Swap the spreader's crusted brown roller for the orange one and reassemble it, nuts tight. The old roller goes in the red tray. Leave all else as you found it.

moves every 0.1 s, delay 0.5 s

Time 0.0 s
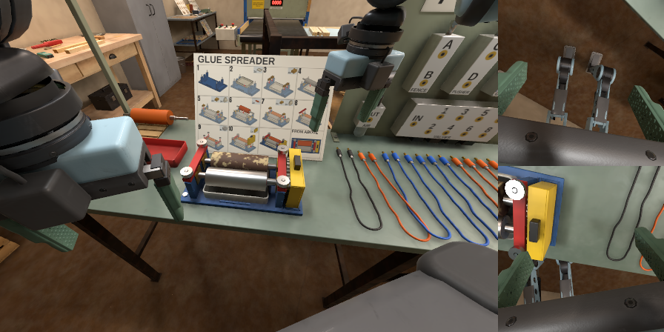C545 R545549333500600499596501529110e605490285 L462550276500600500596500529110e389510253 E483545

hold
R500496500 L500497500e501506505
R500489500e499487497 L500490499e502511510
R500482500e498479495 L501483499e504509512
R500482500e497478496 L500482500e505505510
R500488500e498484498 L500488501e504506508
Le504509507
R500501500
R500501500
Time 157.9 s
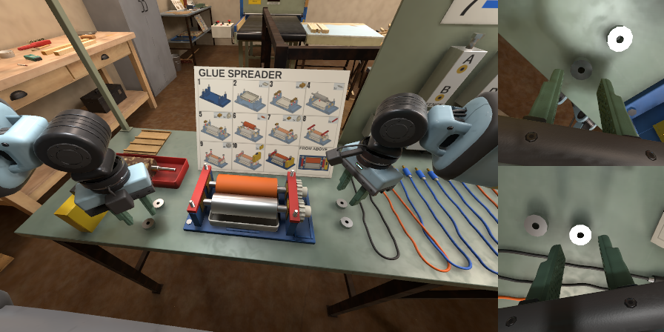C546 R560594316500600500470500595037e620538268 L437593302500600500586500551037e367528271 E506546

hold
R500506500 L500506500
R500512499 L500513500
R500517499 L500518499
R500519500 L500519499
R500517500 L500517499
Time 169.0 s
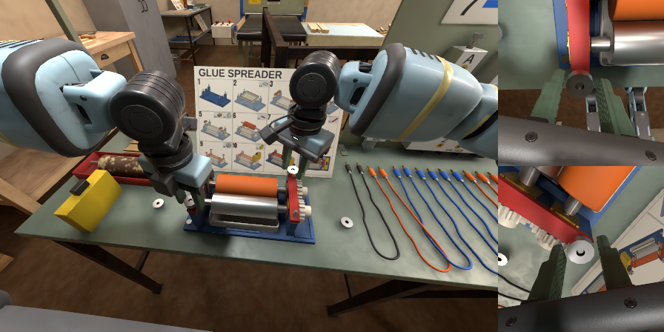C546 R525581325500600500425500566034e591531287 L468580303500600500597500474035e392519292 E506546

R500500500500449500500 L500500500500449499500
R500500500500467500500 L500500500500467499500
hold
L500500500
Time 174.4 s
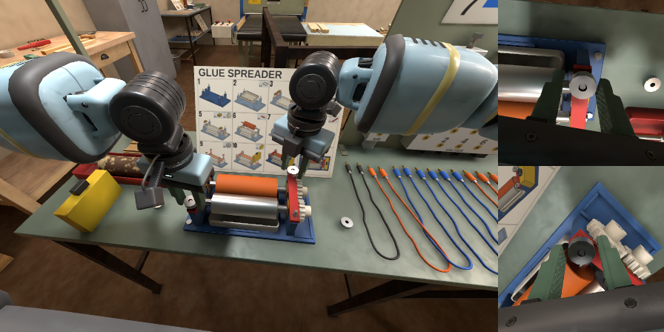C546 R525581325500600500581500442035e591524286 L468580303500600500401500515035e391529294 E506546

R500501500500444499500e500505501 L500501500500444500500
R500500500500444500500 L500500500500444500500
R500500500499445500500e500502500 L500500500500445500500e501491498
R500501500499445499500 L500500500500445500500
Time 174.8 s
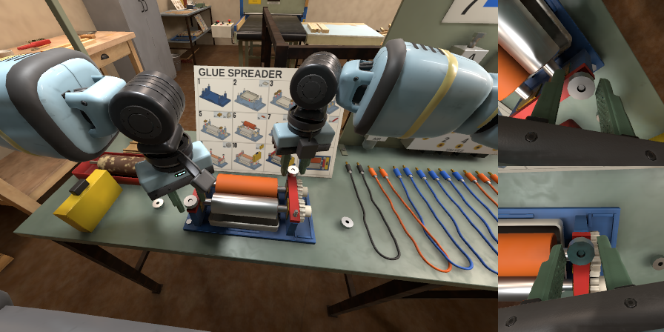C546 R525581325500600500598500521035e592527286 L468580303500600500423500437035e391526293 E506546

R500500500500444499500 L500499500500445500500
R500500500500444499500 L500500500500444500500e500492498
R500500500500444499500 L500500500500444500500
R500499500500444500500e501502500 L500500500501444500500
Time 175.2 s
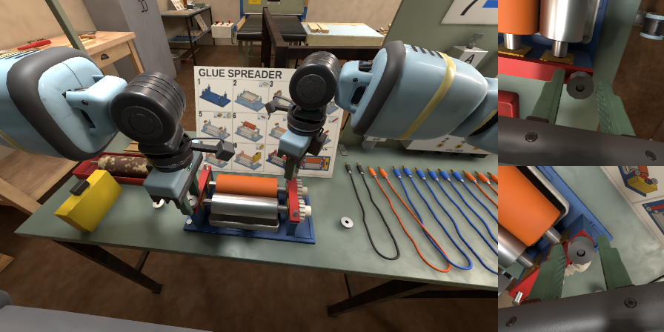C546 R525581325500600500558500581035e592529287 L468581303500600500485500401035e392524293 E506546

R500500500499444500500 L499500500500444500500e502493498
R500500500499445499500 L500500500500445500500
R500500500500444499500 L500500500500444500500e502491498
R500501500500444500500 L500500500500444500500
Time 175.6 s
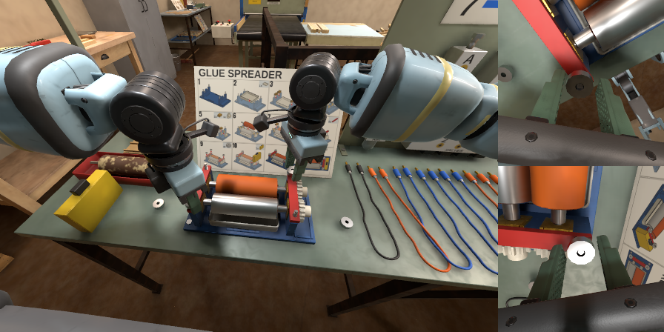C546 R525581325500600500469500595035e592531287 L468581303500600500571500429035e392521292 E506546

R500500500500445500500e500502500 L500499500501445500500e501490497
R500500500500444499500 L500500500501444500500
R500500500500448499500 L500500500500448500500e502490497
R500500500499468500500 L500500500500468499500
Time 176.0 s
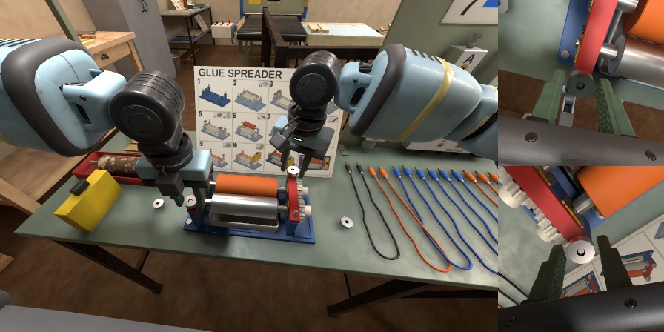C546 R525581325500600500409500541035e591532287 L468580303500600500600500505035e392518292 E506546

R500500500499488500500 L500500500500488500500
R500500500500498500500
R500500500500500500465 L500500500500500500465
R500500500
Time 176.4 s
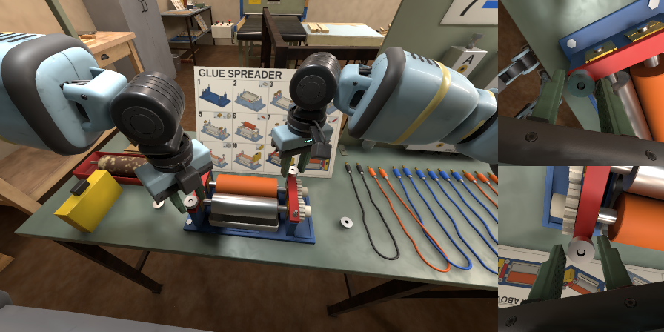C546 R525581325500600501409500459035e592534288 L468581303499600500563500578035e393514291 E506546

hold
hold
R500500500500504500500 L500500500500504500500
R500500500501524500500e499495500 L500500500500524500500
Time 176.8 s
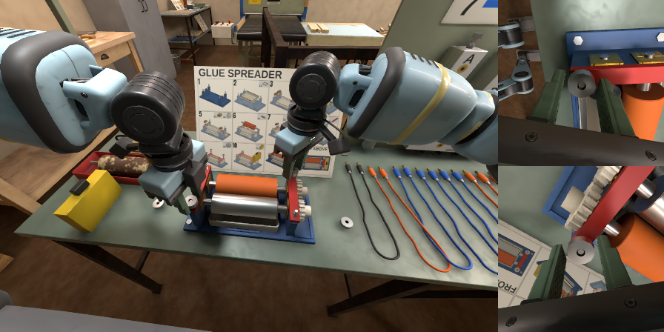C546 R525581325500600500425500434035e592534288 L468581303500600500537500593035e393512290 E506546

R500500500501545500500 L500500500500545500500
R500500500501554501500 L500500500500554500500
R500500500501555501500e500498500 L500500500500555500500
R500500500500556501500 L500500500500556500500e499508502
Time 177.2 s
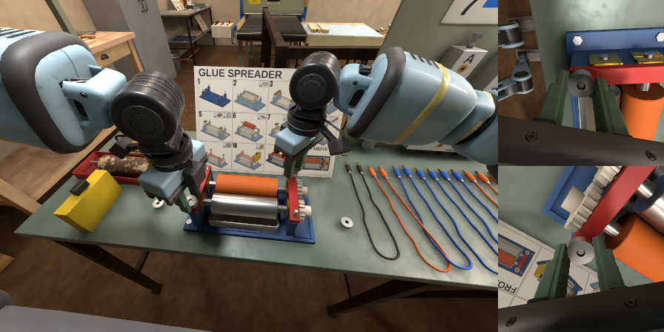C546 R525581325500600500425500434026e591534288 L468581303500600500537500593027e393512290 E506546

R500500500500556501500 L500500500500556500500
R500500500501556501500e500496499 L501500500500556500500e500507502
R500500500501556501500 L501500500500556500500
R500500500501555501500e501495499 L501500500500555500500
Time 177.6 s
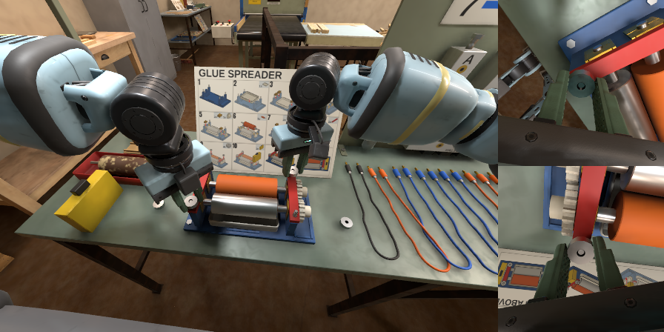C546 R525581325500600500401500483026e592534287 L468581303500600500580500559027e393515291 E506546

R500500500501556501500 L501500500500556501500
R500500500501556501500 L501500500500556501500e500505502
R500500500501555501500 L502500500500555501500
R500500500501556500500e500493499 L502500500500556500500
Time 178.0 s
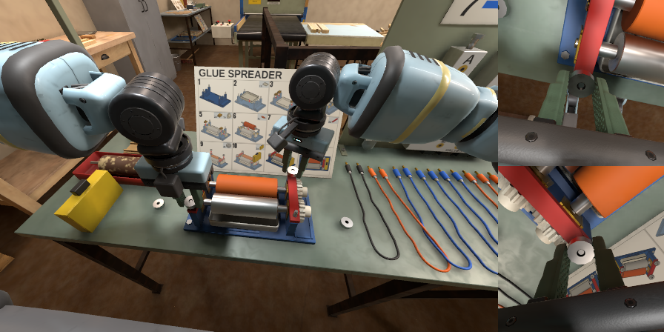C546 R525581325500600500422500563026e592532287 L468581303500600500598500480027e392519292 E506546

R500500500501556500500 L502500499500556500500
R500500500501556500500 L502500499500556500500e501506502
R500500500501556500500 L502500499499556500500
R500500500501556500500e501493499 L502500499499556500500e500503501
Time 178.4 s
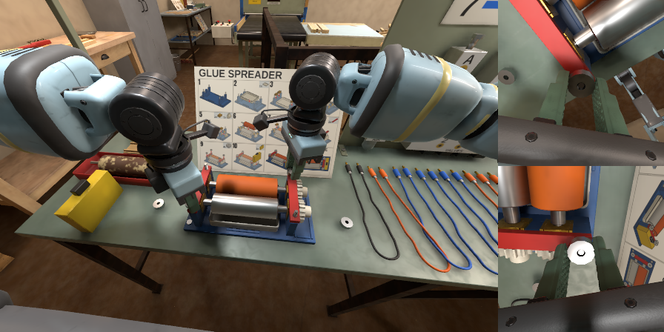C546 R525582325500600499494501600026e592531287 L468581303500600500551500414027e391522292 E506546

R500500500501556500500 L502500499499557500500
R500500500501556500500 L502500498499557500500
R500500500501555500500e500493499 L502500498499556500500e501506501
R500500500501555500500 L502500498499555500500
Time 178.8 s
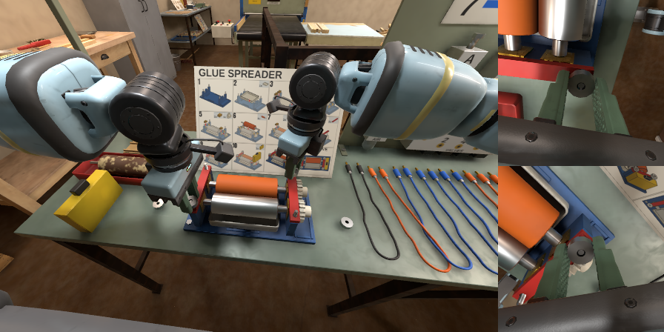C546 R525581325500600499570501571026e592529287 L468581303500600501470500404027e391525293 E506546

R500500500501556501500 L501500498499556500500
R500500500501556501500e500492498 L501500498499556501500e501504503
R500500500501556501500 L501500498499556501500
R500500500501556501500 L501500498499556501500
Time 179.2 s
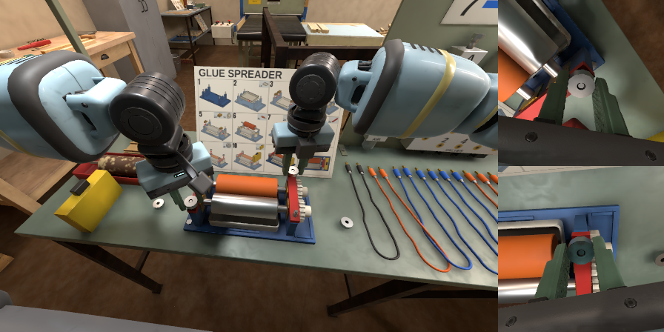C546 R525581325500600500600500496026e591527286 L468581303500600501409500459027e391528294 E506546

R500500500502552500510e500493498 L501500498499552501510e502504502
R500500500502533500509 L501500498499533501508
L500500498500512500500
L500500500500502500500
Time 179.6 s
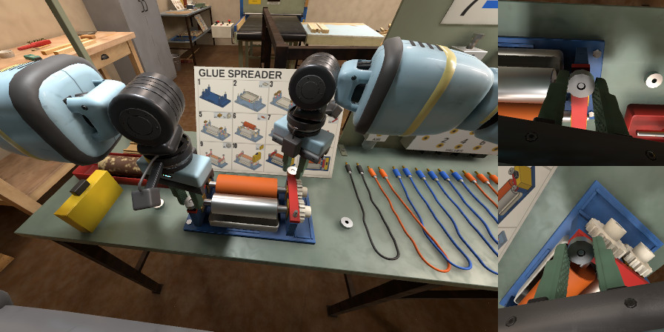C546 R525582325500600499564499423026e591524286 L468581303500600501408500539027e391530294 E506546

R500500501500500500500
hold
hold
hold
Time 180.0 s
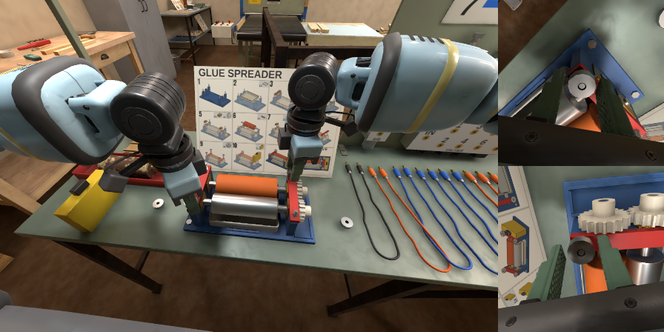C546 R525581325500600500500500400035e590521286 L468581303500600500455500589035e392532295 E506546

R500500499500477500500 L500500500500477500500
R500500500499453500500 L500500500500453500500e499494499
R500500500499445500500 L500500500500445500500
R500500500500445499500e501506501 L500500500501445500500
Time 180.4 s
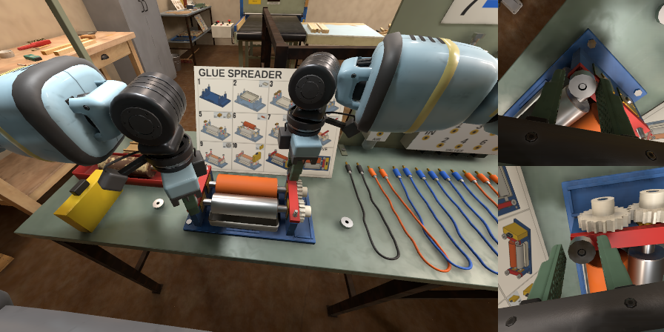C546 R525581325500600500498500400035e590521285 L468581303500600500456500590035e392532295 E506546

R500501500500444499500 L500500500501444500500
R500500500499444499500e500504501 L500500500500444500500e501494499
R500500500499444499500 L500501500500444500500
R500500500500444500500 L500500500500444500500e499491498
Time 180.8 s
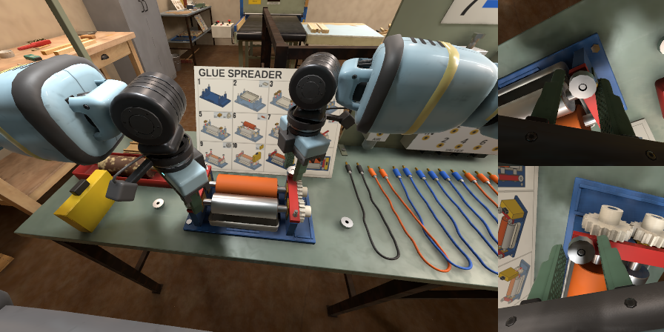C546 R525581325500600500541500409035e591523286 L468581303500600500422500563035e391531295 E506546

R500501500499445500500 L500500500500445500500
R500499500499444499500e500503501 L500499500500444500500
R500500500500444499500 L500500500500444500500
R500500500500445500500 L500500500500445500500e499492498
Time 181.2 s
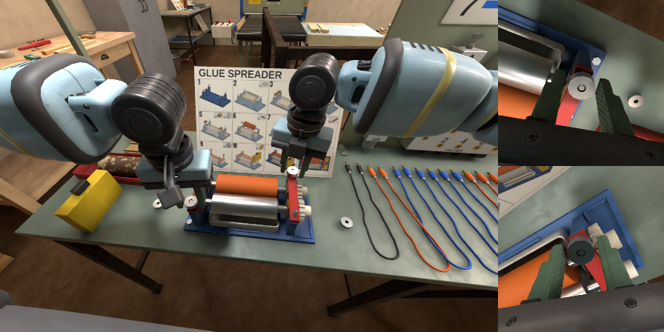C546 R525582326500600500595500469035e591526286 L468581303500600500401500484035e391530294 E506546

R500500500499444499500 L500500500500444500500
R500500500500444499500e499503501 L500500500500444500500
R500500500500444500500 L500500500500444500500
R500500500500444499500e501502500 L500500500500444500500e500491498
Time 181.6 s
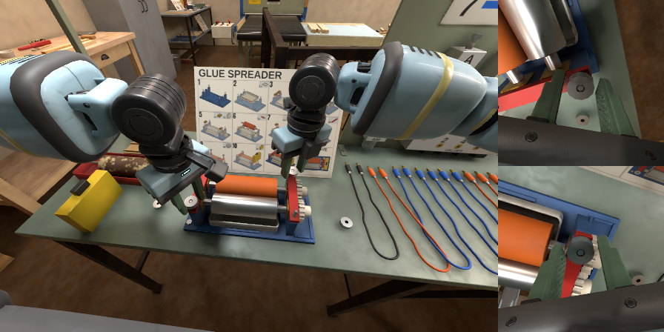C546 R525582325500600500591500541035e591528287 L468581303500600500438500422035e391527294 E506546

R500500500499445499500 L500500500500445500500
R500500500499444499500 L500500500500444500500
R500501500500444500500e501503500 L500500500500444500500e501492498
R500500500500444500500 L500499500501444500500
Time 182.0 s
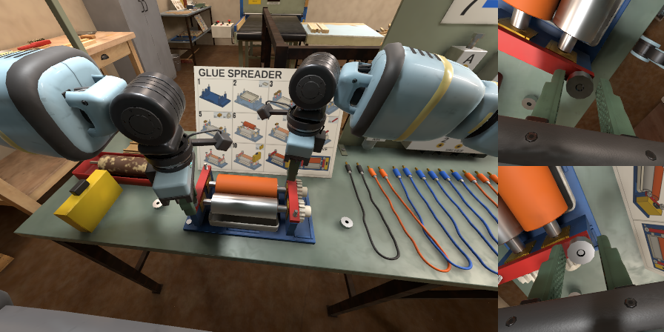C546 R525581325500600500520500598035e591530287 L468581303500600500526500404035e391524293 E506546

R500500500500445499500 L500500500501445500500
R500500500500444499500e500502501 L500500500500445500500e501492498
R500500500499444500500 L499500500500444500500
R500499500499444500500 L500499500500444500500e501490497
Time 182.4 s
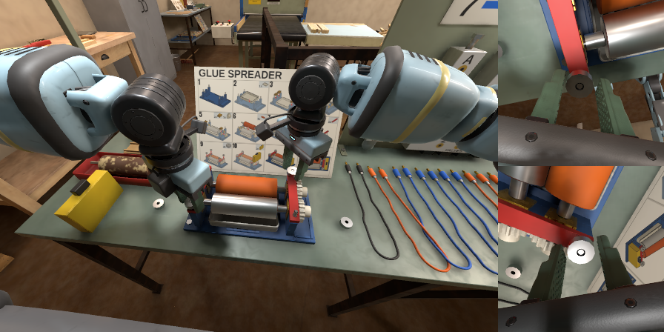C546 R525582325500600500441500581035e591532287 L468581303500600500589500455035e392521292 E506546

R500500500500445499500 L500500500500444499500
R500500500500448499500e500501500 L500500500500448500500
R500501500500467500500 L500500500500468500500
R500500500 L500500500500488500500
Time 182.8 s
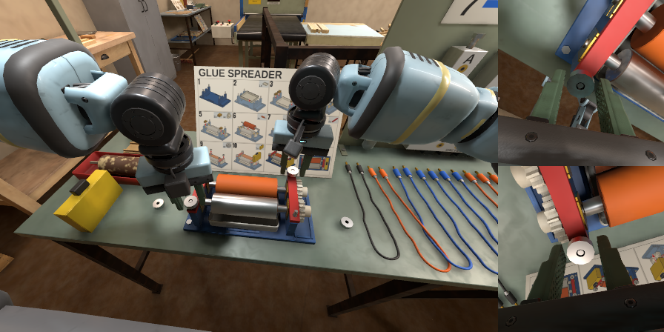C546 R525581325500600500401500510035e592533287 L468581303500600500593500536035e392517291 E506546

hold
R500500500500500500465 L500500500500500500465
hold
R500500500
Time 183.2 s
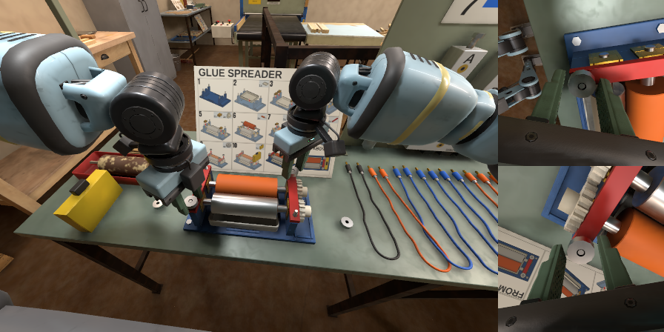C546 R525581325500600500422500438035e592534288 L468581303500600500542500591035e393514290 E506546

L500500500500501500500
R500500500500504500500 L500500500500505500500
R500500500500524500500 L500500500500523500500e501502501
R500500500500544500500 L500500500500544500500
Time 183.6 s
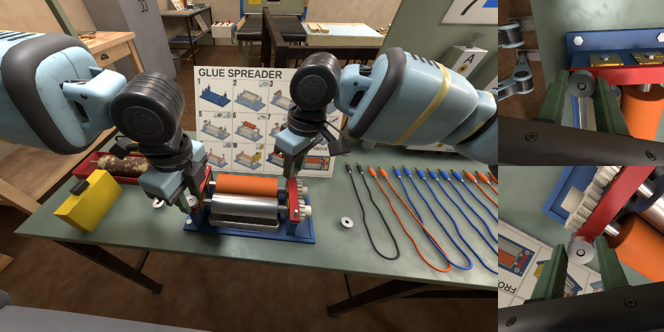C546 R525581325500600500425500434028e592534287 L468581303500600500537500593026e393513290 E506546

R500500500500554500500e499496500 L500500500500554500500
R500500500501555501500 L500500500500555500500
R500500500501556501500 L500500500500556500500e500507502
R500500500501556501500 L501500500500556500500
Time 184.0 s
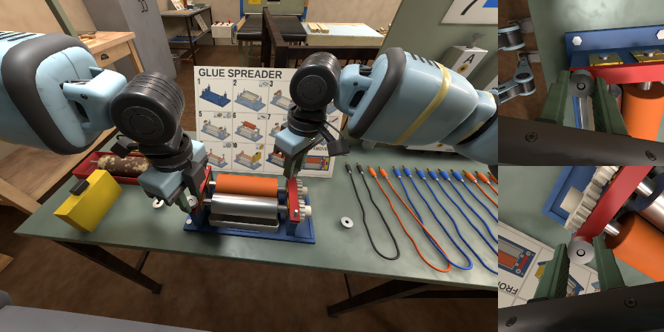C546 R525581325500600500420500439027e592534287 L468581303500600500544500590025e393513290 E506546

R500500500501556501500e501495499 L501500500500556500500
R500500500501556501500 L501500500500556501500e500505502
R500500500501556501500 L501500500500556501500
R500500500501556501500e501496499 L501500500500556501500
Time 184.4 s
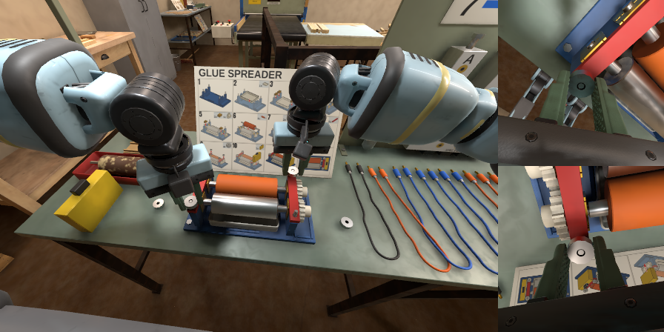C546 R525582325500600500401500514027e592533287 L468581303500600500595500532025e392517291 E506546

R500500500501556501500 L501500500499556500500
R500500500502556501500 L501500500500556500500e501506502
R500500500502556501500 L502500499500556500500
R500500500502556501500e501495499 L502500499500556500500
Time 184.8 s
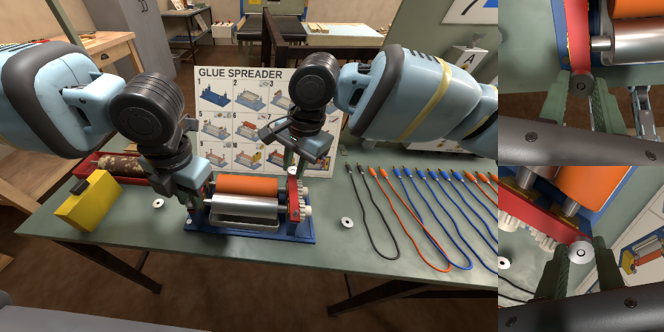C546 R525581325501600500445501583027e592531287 L468581303500600501587500451025e392520292 E506546

R500500500501556501500 L502500499500556500500e502505502
R500500500501556501500 L502500499500556500500
R500500500501555500500 L502500499500556500500
R500500500501556500500e500493499 L502500499499556500500e502506502
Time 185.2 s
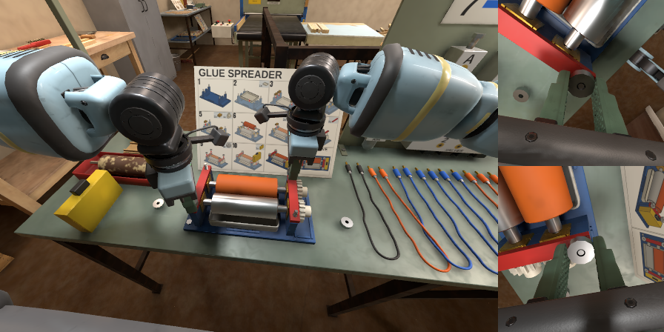C546 R525582325500600499525500597027e591530287 L468581303500600500522500402025e391523293 E506546

R500500500501556500500 L502500498499556500500
R500500500501556500500 L501500498499556500500e501503501
R500500500501556500500 L501500498499556500500
R500500500502555500500e500492498 L501501498499556500500
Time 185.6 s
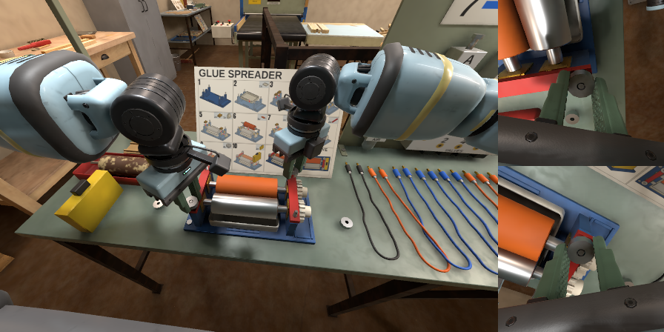C546 R525582325500600499589500546027e592529287 L468581303500600501442500418025e391526293 E506546

R500500500501555500500 L501501498499556501500
R500500500501556501500 L501501498499556501500e502504502
R500500500501556501500 L501501498499556501500
R500500500501552501510 L501501498499552501510
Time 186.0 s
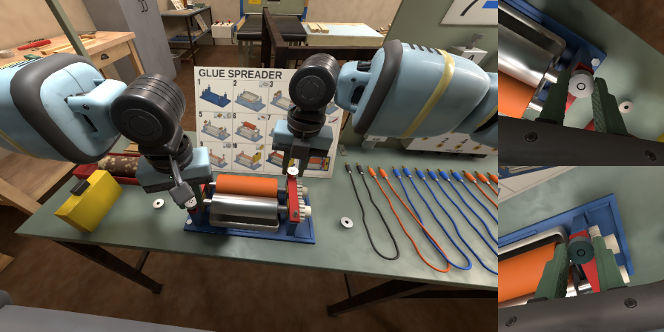C546 R525582325500600499594500465027e591527286 L468581303500600501401500488025e391529294 E506546

R500500500501533501508e500496499 L500501498499533501500
R501500500501512500500 L500500499500512500500
L500499500500502500500
hold
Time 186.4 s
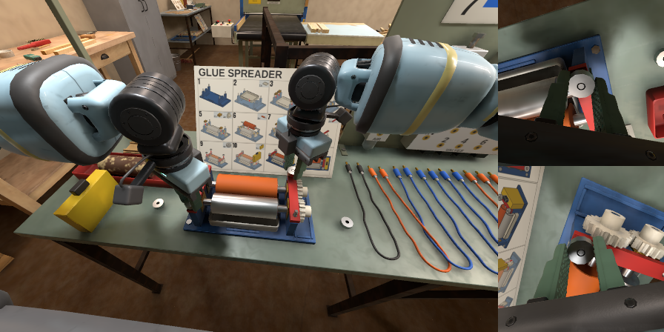C546 R525582325500600499537499407027e591523286 L468581303500600501425500566025e391531294 E506546

hold
R500500500500477500500 L500501500500476500500e499495499
R500500500500453500500 L500500500500453500500
R500500500500445500500 L500500500500445500500
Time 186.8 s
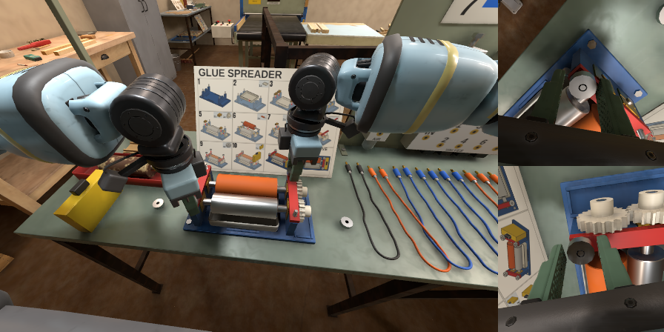C546 R525582325500600500498500400035e590522286 L468581303500600500456500590035e391533295 E506546

R500500500499445499500e500505501 L500501500500445500500e500494499
R500500500499444499500 L500500500501444500500
R500500500500444499500 L500499500501444500500
R500500500500444500500e501505501 L500500500500444500500e502493499
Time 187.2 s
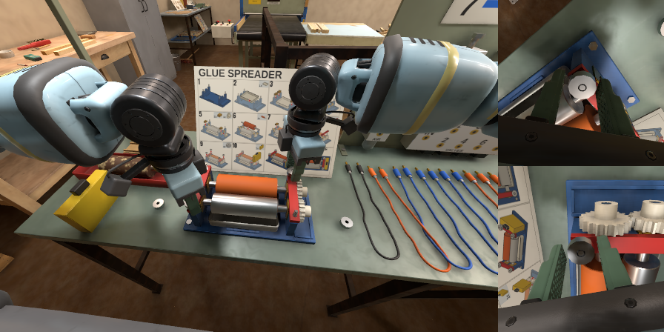C546 R525582325500600500522500402035e591522286 L468581303500600500436500577035e391532295 E506546

R500501500499444500500 L500500500500444500500
R500500500499444499500 L501500500500444500500
R500500500500445499500e499505501 L500500500500445500500e500495499
R499500500500444499500 L500500500500445500500
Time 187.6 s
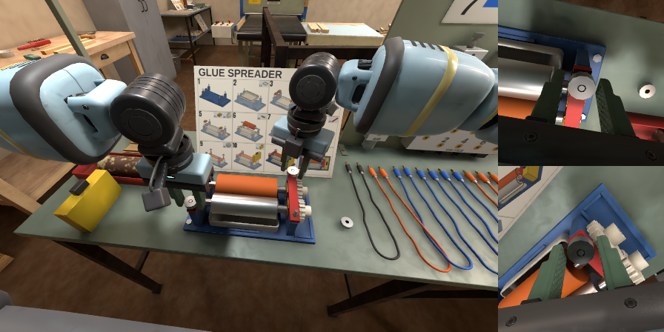C546 R525582325500600500587500450035e591525286 L468581303500600501400500505035e391529294 E506546

R500500500500444500500e500502500 L500500500500444500500e500491498
R500500500499445499500 L500500500500444500500
R500500500499445499500 L500500500501444500500
R500501500500444499500 L500500500500444500500e500492498
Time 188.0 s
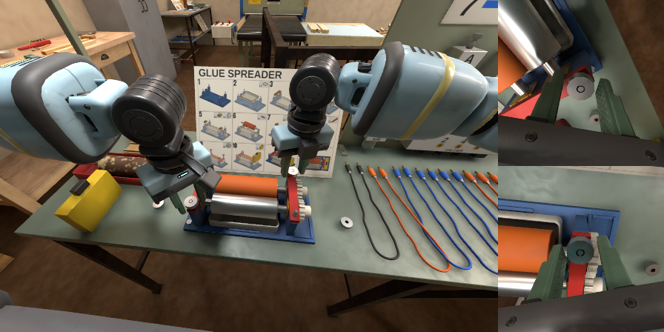C546 R525582325500600500595500532035e592528287 L468581303500600500430500429035e391528294 E506546

R500500500500444500500e501502500 L500500500500444500500
R500500500499444500500 L500499500500444500500
R500500500499444499500 L500500500500445500500
R500500500500444499500e500503500 L500500501500444500500e500492498
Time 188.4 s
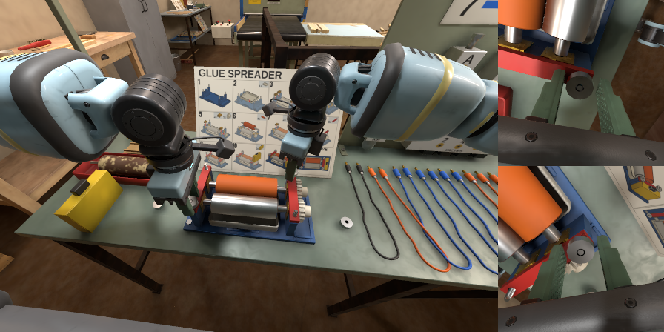C546 R525582325500600500541500591035e592529287 L468581303500600500506500400035e392524293 E506546

R500500500500444500500 L500500500500444500500
R500500500500444500500 L500500500501444500500
R500501500500444499500e500502500 L500500500501444500500e502492498
R500499500500444499500 L500500500500444500500
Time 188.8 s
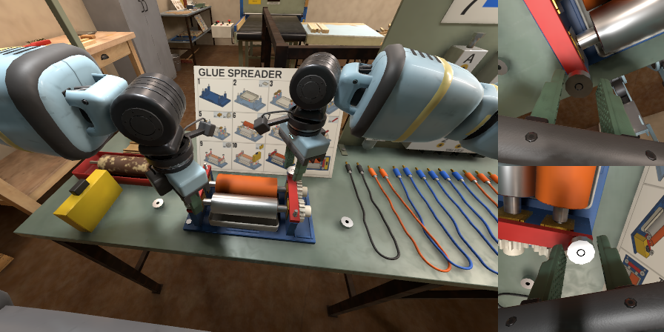C546 R525582325500600500459500591035e592531287 L468581303500600500578500437035e392521293 E506546

R500499500499445499500 L500499500500445499500e501491497
R500500500499445500500 L500500500500445499500
R500501500500448500500e501503500 L500500500500448500500
R500501500500467500500 L500500500500467500500
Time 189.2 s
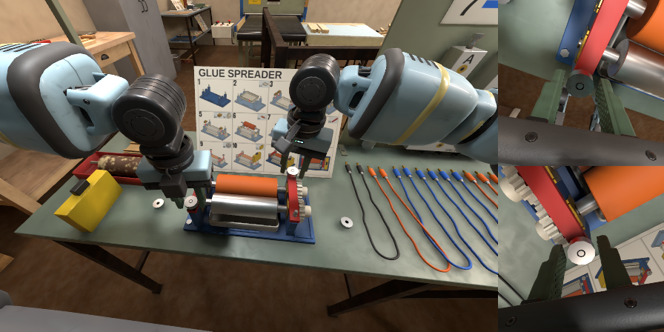C546 R525582325500600500405500531035e592534287 L468581303500600500599500516035e392519292 E506546

R500500500500488500500 L500500500500488500500
hold
R500500500500500500465 L500500500500500500465
hold
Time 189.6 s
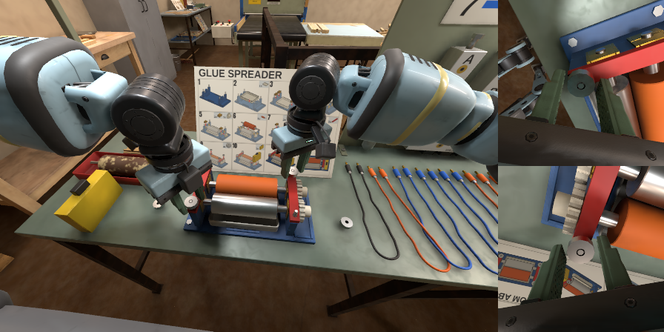C546 R525582325500600500413500451035e592534288 L468581303500600500555500583035e393515291 E506546

hold
hold
R500500500500504500500 L500500500500504500500
R500500500500523500500 L500500500500524500500e500500500
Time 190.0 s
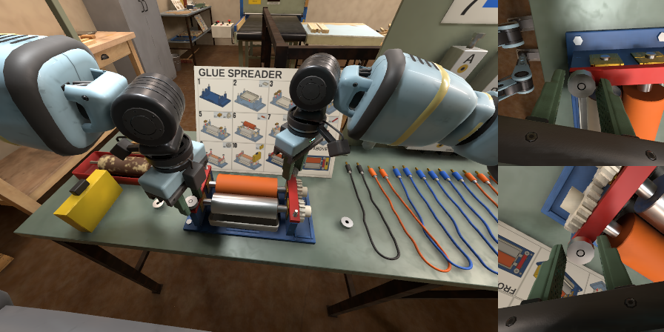C546 R525582325500600500424500435035e592535288 L468581303500600500538500593035e393514291 E506546

R500500500500544500500 L500500500500544500500
R500500500500554500500e499496500 L500500500500554500500
R500500500501556501500 L500500500500556500500
R500500500501556501500e501494499 L500500500500555500500
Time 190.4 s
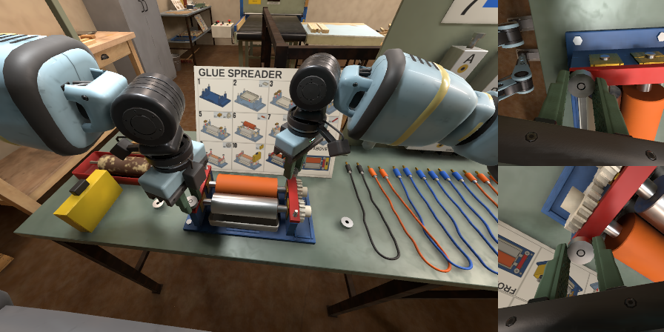C546 R525582325500600500424500435026e592535287 L468581303500600500538500592026e393514291 E506546

R500500500500555500500 L501500500500555500500
R500500500500556501500 L501500500500556500500e500506502
R500500500501556501500 L501500500500556500500
R500500500501556501500 L501500500500556500500
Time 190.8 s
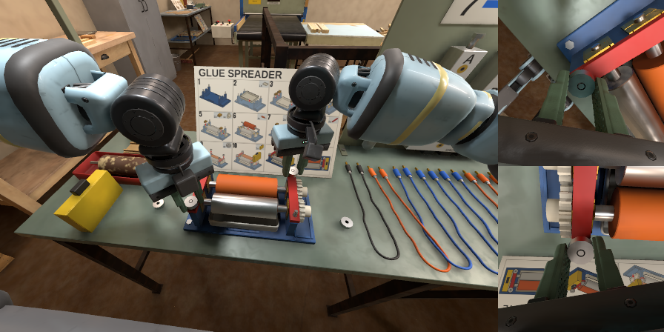C546 R525582325500600500400500494026e592534288 L468581303500600500586500550026e393516291 E506546

R500500500501556501500e500495499 L501500500500556500500e501507502
R500500500501556501500 L502500500500556500500
R500500500501556501500 L502500500500556500500e501505502
R500500500502556501500 L502500500500556500500
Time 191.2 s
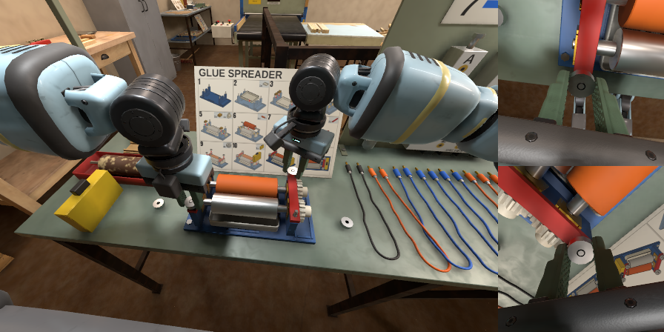C546 R525582325500600500429500570025e592532287 L468581303500600500595500470026e392520292 E506546

R500500500502556501500e501495499 L502500499500556500500
R500500500502555501500 L502500499500556500500
R500500500502555501500e501494499 L502500499499556500500e502505502
R500500500502556500500 L502500499499556500500
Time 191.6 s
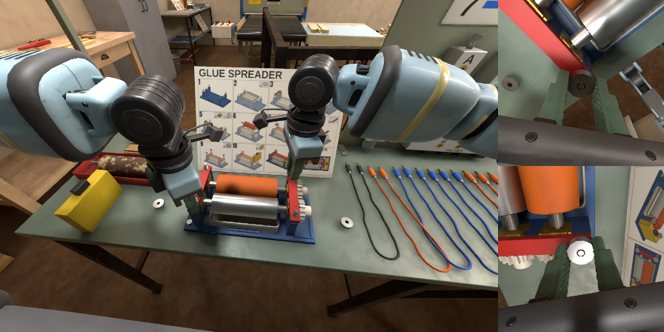C546 R525582325501600499504501600025e591531287 L468582303500600500542500409026e391523293 E506546

R500500500501556500500 L502500498499556500500e502505502
R500500500501556500500 L502500498499556500500
R500500500501556500500e500493499 L502500498499556500500e502504501
R500500500501556500500 L502500498499556500500
